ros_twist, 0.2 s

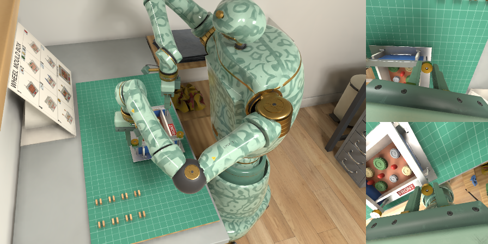R 347 -78 91, 0 0 -100, -29 -96 0, 31. L 506 91 91, 0 0 -100, 98 -20 0, 25. Base. Camera 598 775 867, -25 -67 -70, -95 29 6

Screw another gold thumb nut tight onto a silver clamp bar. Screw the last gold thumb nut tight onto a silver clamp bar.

right_twist: {linear: {x: -0.002, y: 0.000, z: 0.000}, angular: {x: 0.00, y: 0.00, z: 0.00}}
right_gripper: {position: 0.039}
left_twist: {linear: {x: 0.000, y: -0.002, z: 0.000}, angular: {x: -0.01, y: 0.01, z: 0.01}}
left_gripper: {position: 0.042}
cmd_vel: {linear: {x: 0.000, y: 0.000}, angular: {z: 0.00}}
